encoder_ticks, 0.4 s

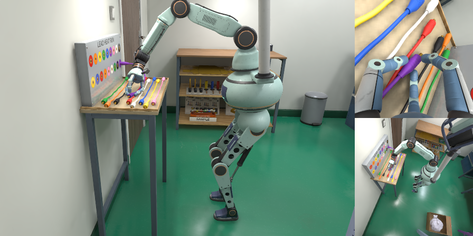R joints 5 55 84 -114 -55 105, 577 132 842, 12 74 -67, 92 18 36, 31, tips 0 -21 145, 22 12 147, -21 12 146. Torso joints 284. Base. Camera 274 1530 1245, 4 -93 -36, -100 -4 1
2107,2668,3003,756,1423,3237,31,0,-21,145,22,12,147,-21,12,146,284,0,0,2048

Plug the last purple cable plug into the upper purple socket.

2107,2677,2997,759,1427,3231,21,0,-20,147,17,9,147,-17,10,146,284,0,0,2048
